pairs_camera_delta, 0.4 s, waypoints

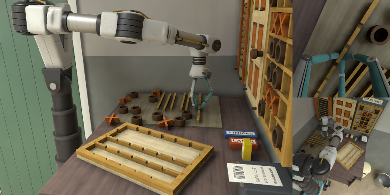R 241 44 1192, 4 95 32, -98 -3 21, 5, tips 0 -12 199, 5 6 197, -5 5 197. Base. Camera 458, -4 -95 -32

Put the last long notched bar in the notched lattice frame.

position x=-2 y=-44 z=-15 grip=-5 thumb thumb_x=+0 thumb_y=+10 thumb_z=-4 index index_x=-7 index_y=-9 index_z=-3 middle middle_x=+7 middle_y=-9 middle_z=-3 | base forward=+0 left=+0 turn_left=+0.0
